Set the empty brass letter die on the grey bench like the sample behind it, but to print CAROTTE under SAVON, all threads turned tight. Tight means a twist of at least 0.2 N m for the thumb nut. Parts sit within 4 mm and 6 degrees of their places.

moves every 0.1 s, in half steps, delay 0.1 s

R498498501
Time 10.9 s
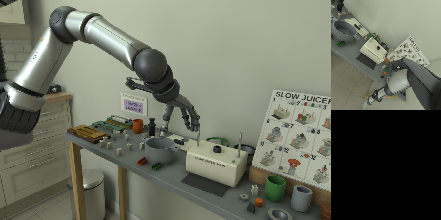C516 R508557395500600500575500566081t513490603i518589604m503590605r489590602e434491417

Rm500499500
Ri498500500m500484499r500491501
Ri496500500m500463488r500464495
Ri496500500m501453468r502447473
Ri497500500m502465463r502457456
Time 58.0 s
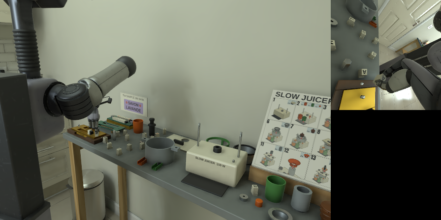C516 R414606521500600507509507401006t513525604i513551605m506537553r492534548e457527498

R438478559512578498500
R436478560511578496500r500501499
R437482557511576496500
R450502544509566497500
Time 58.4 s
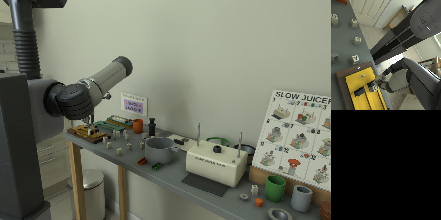C516 R403602532506599513462514408006t513525604i513551605m506538552r492535547e451527500

R466524530508550497500
R485540513506530498500
R498540501
R503528495
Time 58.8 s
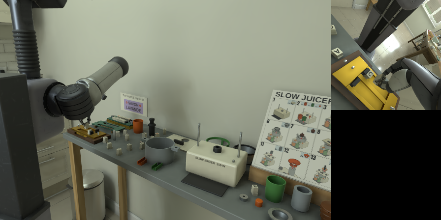C516 R398606538512598514438519424006t513525604i513551605m506538552r492536547e449528502

hold
hold
hold
hold
hold
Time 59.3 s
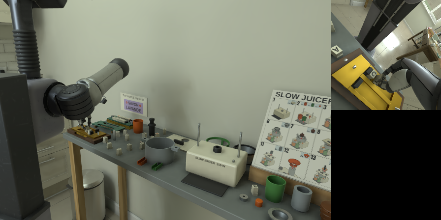C516 R398609537512598515438519424006t513525604i513551605m506538552r492536547e450529502

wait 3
R499500498501500502500
R503504495501502504500
R506506492501502504500
R506508492501502504500
R503508495
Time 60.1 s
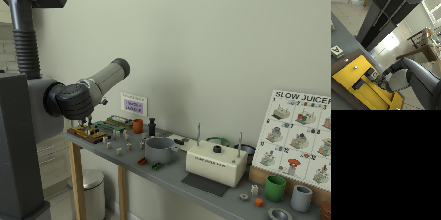C516 R399610536510598515437518425006t513525604i513551605m506538552r492536547e452529501

hold
R497502497
R496500495498500501500
R497500497497500503500
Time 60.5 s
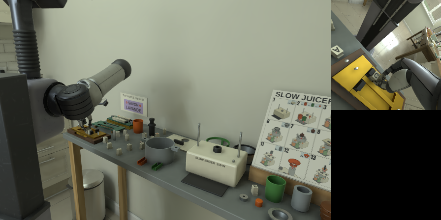C516 R399611536509598515437518425006t513525604i513551605m506538552r492536547e452530501

R497500499490500508500
R501502504484500514500
R504504505482500515500
R506506504482500515500
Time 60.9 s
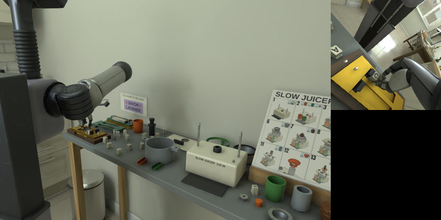C516 R399611536503600507436507424006t513525604i513550605m506538552r492536547e453534502

R503506503487500511500
R503506501
R500506500
hold
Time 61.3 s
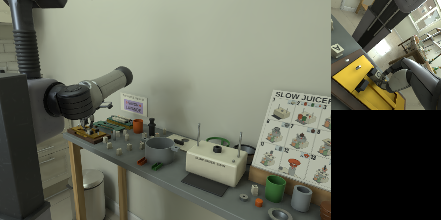C516 R400612537498600501436500423006t513525604i513550605m506538552r492536547e453538503

hold
hold
Rt501510497i501492497
Rt500502500i500498500
Rt500499500i500501500
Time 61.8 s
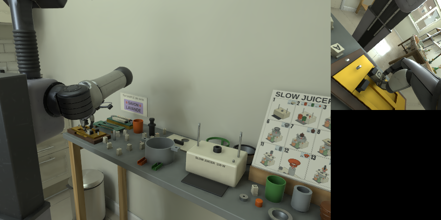C516 R400613537498600501436500423007t513525605i513551605m506538552r492536547e453538503

Rt500498500i500502500
Rt500497500i500503500
Rt500497500i500503500
Ri500503500m500500501r500500501
Rt501500500m500499505r500499504
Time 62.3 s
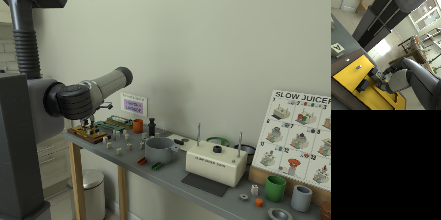C516 R400613537498600501436500423012t512521605i513555605m506538552r492536547e453538503

Ri500502500r500499504
Rt500501500m500500505r500499505
R500494500m500500504r500499505
R500482500m500501503
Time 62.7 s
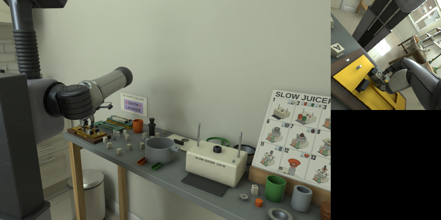C516 R400613537498600501436500423013t513521605i513557605m506537558r492534552e453538503

R497468499t500495500i500505500m500500502
R497452499t500494500i500506500m500500502r500500501
R497446499r500500501
R499450498m500500502
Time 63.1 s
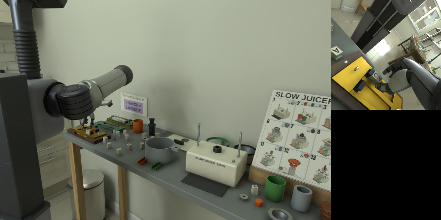C516 R400607537498600501436500423020t513517605i513562605m506537561r492534555e454534501

R499464498
R499480498
hold
hold
